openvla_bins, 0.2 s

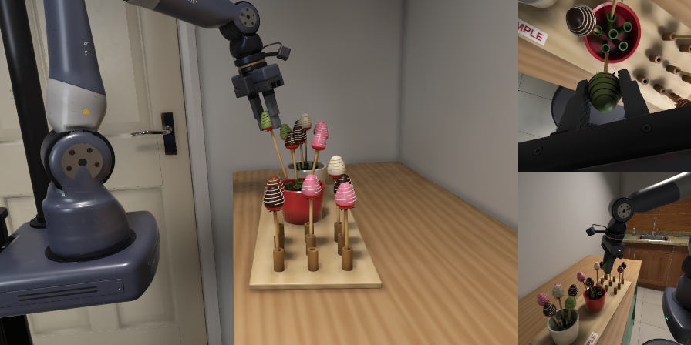R 23 -108 913, 29 93 24, 65 -1 -76, 32. Base. Camera 371, -5 -96 -26

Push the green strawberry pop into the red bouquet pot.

132 133 128 132 125 131 70 128 128 128
